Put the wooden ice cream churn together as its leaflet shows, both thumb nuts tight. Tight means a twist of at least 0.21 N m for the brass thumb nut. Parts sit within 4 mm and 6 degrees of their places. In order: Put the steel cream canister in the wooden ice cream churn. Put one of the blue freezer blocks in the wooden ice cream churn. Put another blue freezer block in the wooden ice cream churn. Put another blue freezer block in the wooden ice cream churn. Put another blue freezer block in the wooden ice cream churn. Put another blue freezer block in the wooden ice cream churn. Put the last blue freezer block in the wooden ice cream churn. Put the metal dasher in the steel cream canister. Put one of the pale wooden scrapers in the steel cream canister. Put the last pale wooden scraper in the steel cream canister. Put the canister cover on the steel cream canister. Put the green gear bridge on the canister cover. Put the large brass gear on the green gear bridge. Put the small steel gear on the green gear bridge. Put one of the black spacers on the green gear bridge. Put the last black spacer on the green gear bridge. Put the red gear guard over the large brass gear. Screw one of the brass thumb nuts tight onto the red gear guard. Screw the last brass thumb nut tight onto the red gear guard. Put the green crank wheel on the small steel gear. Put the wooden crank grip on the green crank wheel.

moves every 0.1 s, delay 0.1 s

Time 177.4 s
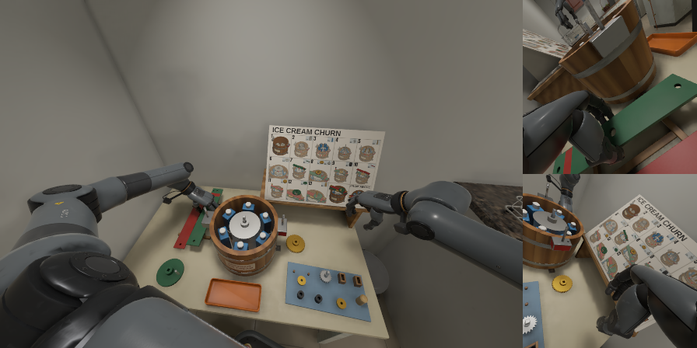C542 R579621333501600500452500588041t517518624i526575625m506575625r487540567e628561231 L438663373501600500401501516048t517487624i526423625m506422625r487460559e399569306

L503435498499510500500e491466497
L505435497499512500500r500499499e495470499
L510438494499515500500e498474500
L515443491499519500500
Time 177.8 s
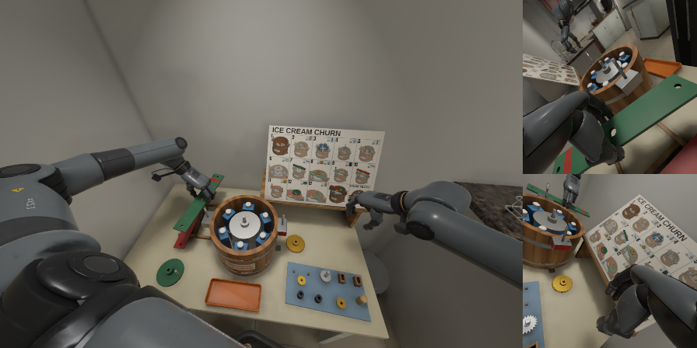C542 R579621333501600500452500588041t517518624i526575625m506575625r487540567e628562231 L440635372501600499406501533048t517487624i526423625m506422625r487458557e396555305

L521454487499521500500
L525464484499523500500
L529476481499525500500
L533485480499526500500
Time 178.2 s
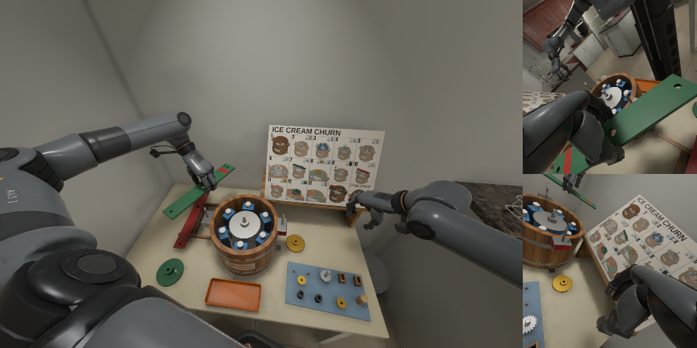C542 R579621333501600500452500588041t517518624i526575625m506575625r487540567e628561231 L449617366500600499422501562048t517487624i526423625m506422625r487458557e397552307

L536493478499527500500
L539497476499528500500
L540499475499528500500e519514518
L539499475499528500500e522512519
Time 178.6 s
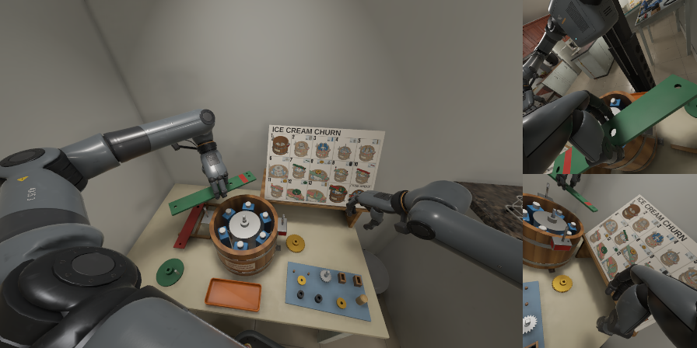C542 R579621333501600500452500588041t517518624i526575625m506575625r487540567e628561231 L465615356499600498454501589048t517487624i526423625m506422625r487458557e404558314

L538499475499528500500e523513518
L536499476499527500500e526515518
L530501480499522500500e524507516
L521505486500517500500e520500513
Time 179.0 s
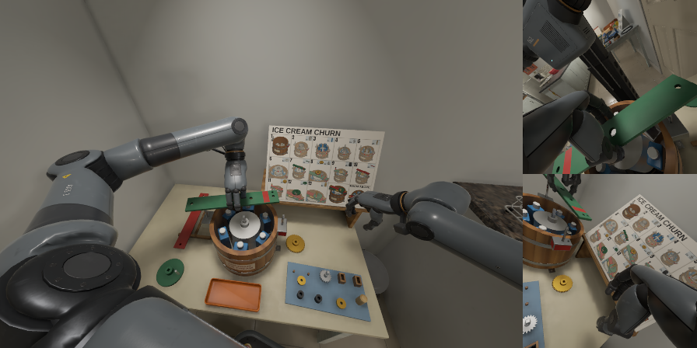C542 R579622333501600500452500588041t517518624i526575625m506575625r487540567e628562231 L481615346498600497494503600048t516487624i526423625m506422625r487458557e415564322

L511508492500511500500e512502507
L505510496500505499500e506503503
L501506499500502499500
L500501499
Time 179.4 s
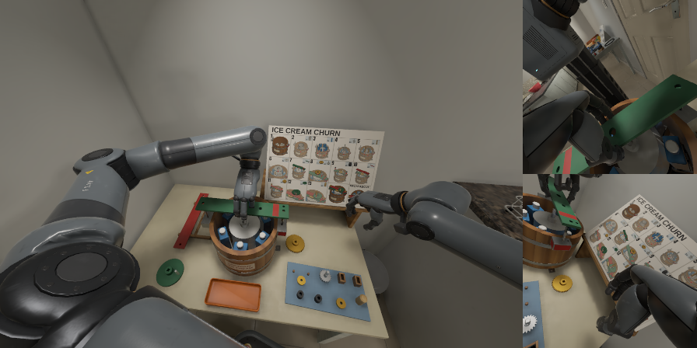C542 R579621333501600500452500588041t517518624i526575625m506575625r487540567e628561231 L486619343498600498509503600048t516487624i526423625m506422625r487458557e418564324

hold
hold
hold
L499499498501500500500
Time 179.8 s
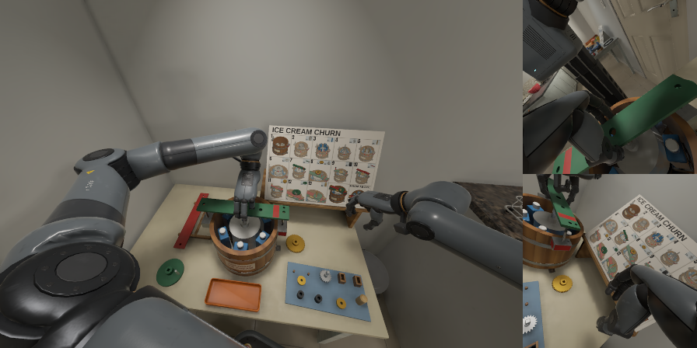C542 R579621333501600500452500588041t517518624i526575625m506575625r487540567e628561231 L486620343498600498509503600048t516487624i526423625m506422625r487458557e418564324

L499499497
L500499498501499500500
L500499499
L500501499
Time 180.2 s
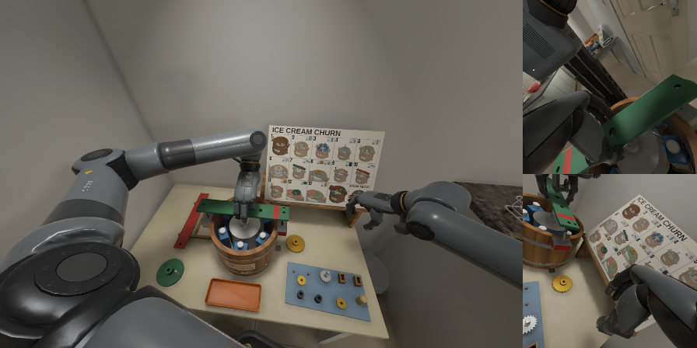C542 R579621333501600500452500588041t517518624i526575625m506575625r487540567e628561231 L486620342498600499508501600048t516487624i526423625m506422625r487458557e417564324

L500503500
L500505500t504473495r500499499
L500505500
L500504499
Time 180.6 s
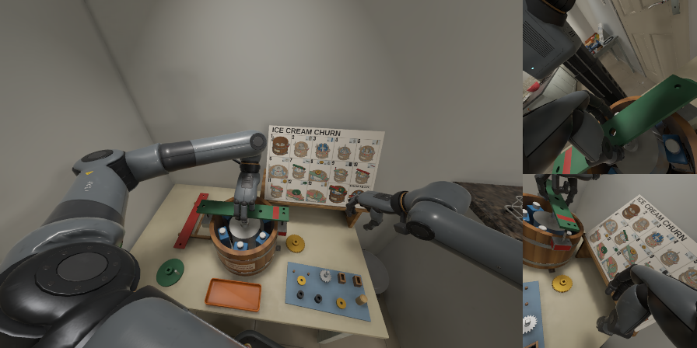C542 R579621333501600500452500588041t517518624i526575625m506575625r487540567e628561231 L486622342498600499508501600048t517487624i526423625m506422625r486457557e418565324

L500504499
L500505499
L500505500
L500504500
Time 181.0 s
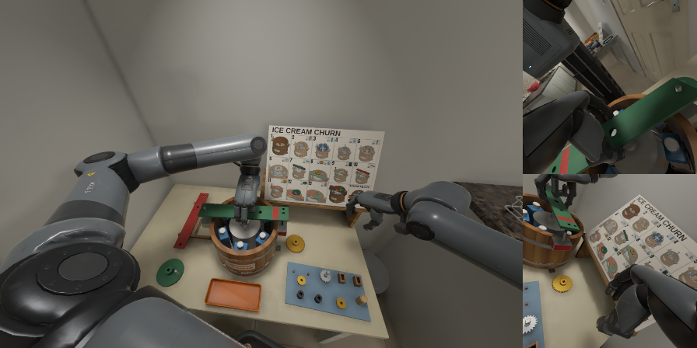C542 R579621333501600500452500588041t517518624i526575625m506575625r487540567e628561231 L486624342498600499508501600048t517488624i526423625m506423624r486457556e418566324

L500504500
L500505499
L500505499
L500505499
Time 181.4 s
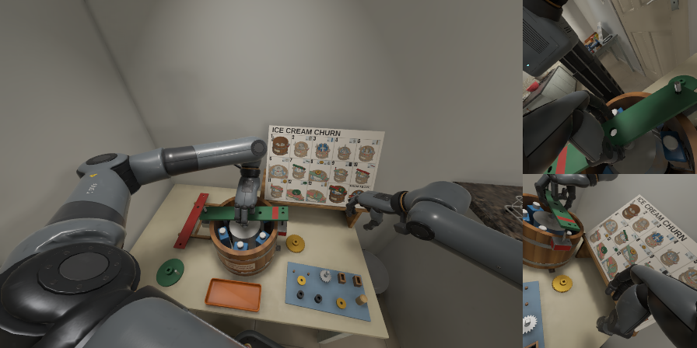C542 R579621333501600500452500588041t517518624i526575625m506575625r487540567e628561231 L486627342498600499508501600048t518488624i526423625m506423624r486457556e418567324

L500506499
L501498500
L501495500t501472494
hold
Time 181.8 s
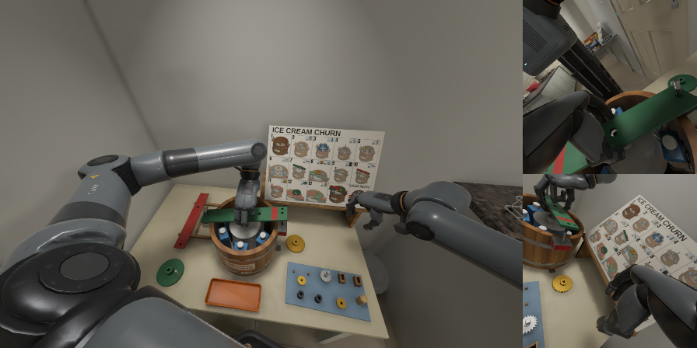C542 R579621333501600500452500588041t517518624i526575625m506575625r487540567e628561231 L486627342498600499508501600048t518488624i526423625m506423624r486457556e418568323

hold
hold
hold
hold
L501497499500501500500
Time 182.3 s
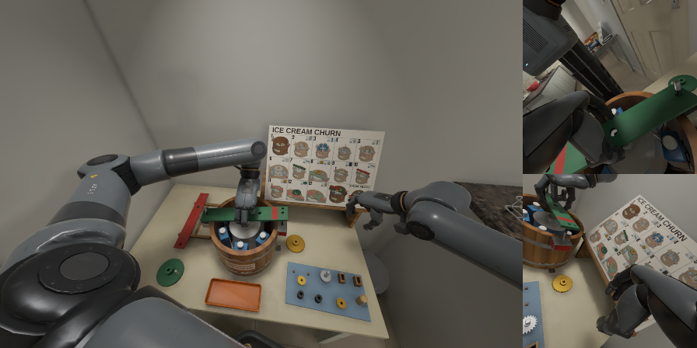C542 R579621333501600500452500588041t517518624i526575625m506575625r487540567e628561231 L486627342498600499508501600048t517488624i526423625m506423624r486457556e418568323

L501495498500502500500
hold
hold
L501501500
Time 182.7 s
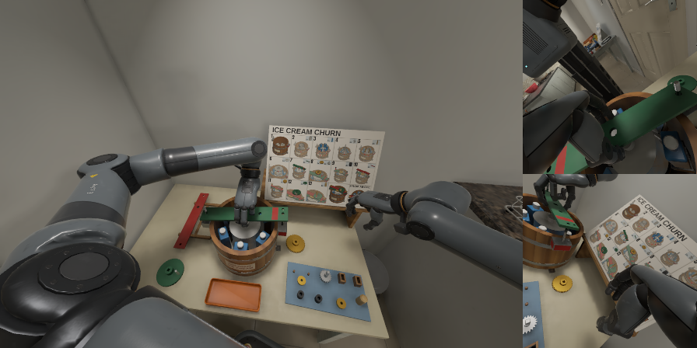C542 R579621333501600500452500588041t517518624i526575625m506575625r487540567e628561231 L486626342498600499510501599048t517488624i526423625m506423624r486457556e418567324

L501504500
L501505500
L501507500
L501499501
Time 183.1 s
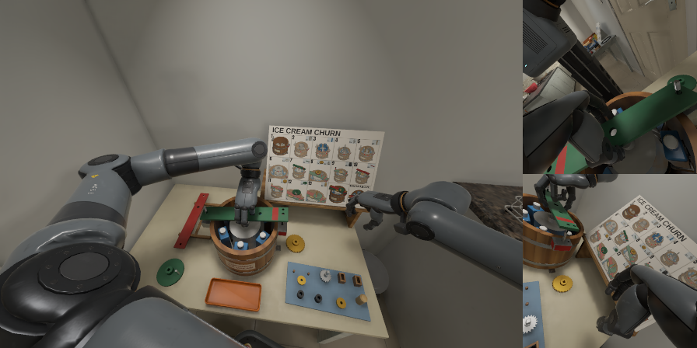C542 R579621333501600501452500588041t517518624i526575625m506575625r487540567e628562231 L486627343498600499510501599048t517488623i526423625m506423624r486457556e419568324

hold
L501500500
hold
hold
